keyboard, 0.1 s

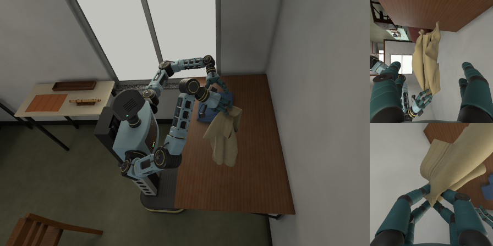R 90 750 596, 69 73 -1, -58 56 58, 0, tips 19 -5 132, 19 11 132, -19 8 132, -19 -7 132. L 64 945 884, 12 34 -93, 99 1 13, 112, tips 19 66 131, 19 -66 131, -19 -66 131, -19 66 131. Base. Camera 1326, -11 81 58, 99 13 0

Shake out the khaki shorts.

R> k3 q3 j1
